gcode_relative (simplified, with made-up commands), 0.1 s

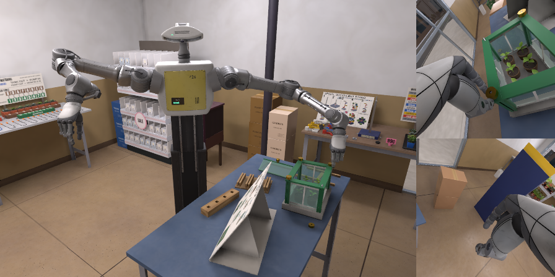R 521 -450 441, 0 0 -100, 98 -21 0, 21, tips 14 24 134, 17 77 136, 7 47 80, -11 43 71. L 382 742 183, 1 2 -100, -92 39 0, 4, tips 17 -37 133, 16 -67 136, 7 -48 68, -11 -47 60. Base. Camera 1613 -1 851, -93 7 -37, 9 100 -2

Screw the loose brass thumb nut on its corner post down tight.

T1 G91 G1 X0.7 Y0.0 Z-0.3 A0.0 B0.0 C0.0 S21.1
T2 G91 G1 X0.6 Y-0.2 Z0.1 A0.1 B-0.2 C-8.9 S0.0
